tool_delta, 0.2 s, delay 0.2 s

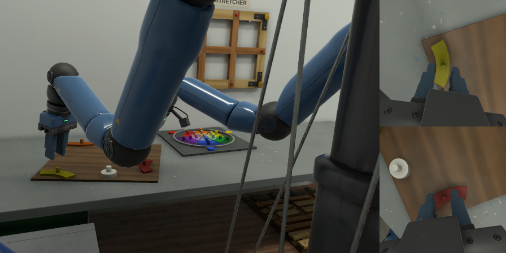R -129 329 991, -38 92 7, 16 -1 99, 28. L -370 330 902, -19 98 9, 41 0 91, 28. Base. Camera 409, 1 26 97, 100 -4 0

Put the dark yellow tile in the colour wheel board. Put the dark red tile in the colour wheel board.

R492500518 L497502519 B501500500
